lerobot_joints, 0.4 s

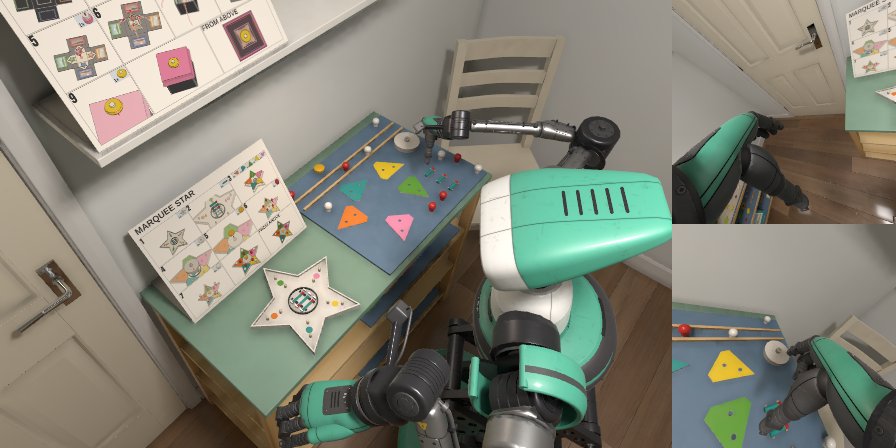R joints 94 128 -79 136 55 -73 84, 328 -554 143, 17 -5 -98, 38 -92 12, 72, tips 15 -12 123, 15 106 124, 6 44 74, -10 40 66, -21 39 60. L joints 139 78 -67 107 92 -115 37, 382 371 427, 0 0 -100, -99 -16 0, 96, tips 15 12 123, 21 -106 124, 4 -106 125, -13 -107 122, -28 -104 102. Torso joints 181. Base. Camera 316 587 1158, 15 -61 -78, -97 -24 0
{"right_j1.pos": 93.7, "right_j2.pos": 128.4, "right_j3.pos": -79.4, "right_j4.pos": 135.6, "right_j5.pos": 54.5, "right_j6.pos": -73.2, "right_j7.pos": 84.3, "right_grip.pos": 75, "right_thumb_x.pos": 15.1, "right_thumb_y.pos": -12.3, "right_thumb_z.pos": 123.0, "right_index_x.pos": 15.3, "right_index_y.pos": 105.6, "right_index_z.pos": 123.8, "right_middle_x.pos": 6.1, "right_middle_y.pos": 43.7, "right_middle_z.pos": 74.0, "right_ring_x.pos": -9.7, "right_ring_y.pos": 39.9, "right_ring_z.pos": 66.2, "right_little_x.pos": -21.5, "right_little_y.pos": 39.0, "right_little_z.pos": 59.9, "left_j1.pos": 138.7, "left_j2.pos": 77.6, "left_j3.pos": -66.9, "left_j4.pos": 107.2, "left_j5.pos": 92.2, "left_j6.pos": -115.1, "left_j7.pos": 36.7, "left_grip.pos": 100, "left_thumb_x.pos": 15.0, "left_thumb_y.pos": 12.0, "left_thumb_z.pos": 123.1, "left_index_x.pos": 21.1, "left_index_y.pos": -105.7, "left_index_z.pos": 124.2, "left_middle_x.pos": 4.0, "left_middle_y.pos": -106.2, "left_middle_z.pos": 125.3, "left_ring_x.pos": -12.5, "left_ring_y.pos": -106.9, "left_ring_z.pos": 121.5, "left_little_x.pos": -28.1, "left_little_y.pos": -104.4, "left_little_z.pos": 102.2, "t1.pos": 181.3, "forward.pos": 0.0, "left.pos": 0.0, "turn_left.pos": 0.0}

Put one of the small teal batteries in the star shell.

{"right_j1.pos": 94.5, "right_j2.pos": 130.4, "right_j3.pos": -78.6, "right_j4.pos": 135.9, "right_j5.pos": 59.2, "right_j6.pos": -87.4, "right_j7.pos": 89.2, "right_grip.pos": 75, "right_thumb_x.pos": 14.9, "right_thumb_y.pos": -12.0, "right_thumb_z.pos": 123.1, "right_index_x.pos": 15.6, "right_index_y.pos": 105.6, "right_index_z.pos": 124.2, "right_middle_x.pos": 6.1, "right_middle_y.pos": 43.7, "right_middle_z.pos": 73.9, "right_ring_x.pos": -9.8, "right_ring_y.pos": 39.9, "right_ring_z.pos": 66.1, "right_little_x.pos": -21.3, "right_little_y.pos": 39.0, "right_little_z.pos": 59.9, "left_j1.pos": 138.7, "left_j2.pos": 77.6, "left_j3.pos": -66.9, "left_j4.pos": 107.2, "left_j5.pos": 92.2, "left_j6.pos": -115.1, "left_j7.pos": 36.7, "left_grip.pos": 100, "left_thumb_x.pos": 15.0, "left_thumb_y.pos": 12.0, "left_thumb_z.pos": 123.1, "left_index_x.pos": 21.1, "left_index_y.pos": -105.7, "left_index_z.pos": 124.2, "left_middle_x.pos": 4.0, "left_middle_y.pos": -106.2, "left_middle_z.pos": 125.3, "left_ring_x.pos": -12.5, "left_ring_y.pos": -106.9, "left_ring_z.pos": 121.5, "left_little_x.pos": -28.1, "left_little_y.pos": -104.4, "left_little_z.pos": 102.2, "t1.pos": 181.5, "forward.pos": 0.1, "left.pos": 0.1, "turn_left.pos": 0.0}
